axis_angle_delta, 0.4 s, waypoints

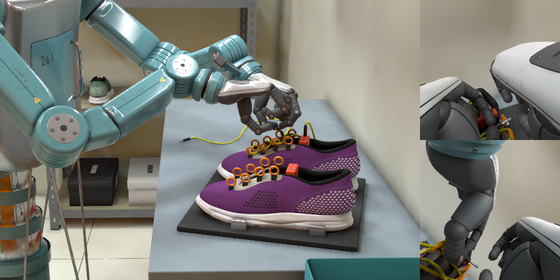R 642 -38 147, 59 -4 -81, 80 19 58, 8, tips 18 31 106, 18 64 108, 6 44 74. L 640 -2 129, 19 -53 -83, -98 -6 -18, 0, tips 18 -36 107, 21 -53 108, 6 -45 62. Base. Camera 839 -1374 555, -23 92 -31, 97 25 1

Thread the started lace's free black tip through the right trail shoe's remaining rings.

right position: 1.6 -0.6 0.0; rotation: 0.90 -0.39 0.17 27.5; gripper: 0.8; thumb: 0.0 0.0 0.0; index: 0.0 -0.1 0.0; middle: 0.0 0.0 0.0
left position: 1.1 0.8 0.4; rotation: 0.91 -0.38 0.19 27.3; gripper: 0.0; thumb: 0.2 -0.8 -0.4; index: 0.0 0.9 -0.6; middle: 0.0 0.0 0.0
